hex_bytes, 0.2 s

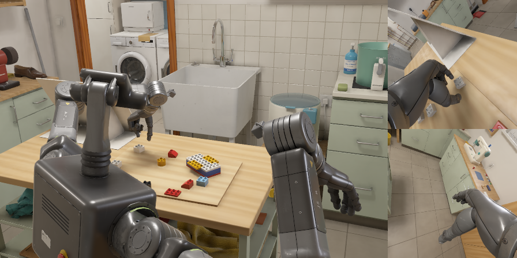R 234 455 688, 0 100 0, 87 0 49, 96, tips 15 -12 123, 21 106 124, 4 106 125, -13 107 122, -28 104 102. L -217 608 1495, 0 100 -1, 78 0 -63, 28, tips 15 -17 125, 15 -75 125, 6 -43 74, -10 -40 66, -21 -40 59. Base. Camera 687, -1 36 93, 100 3 0

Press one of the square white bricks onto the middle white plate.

8047FB7FD8008008000008008008008008008008008008008008008008008008007DD7188D27FD81C7AFCBA80D7AC7F480D8697F38007F07F2800800800800800800800800800
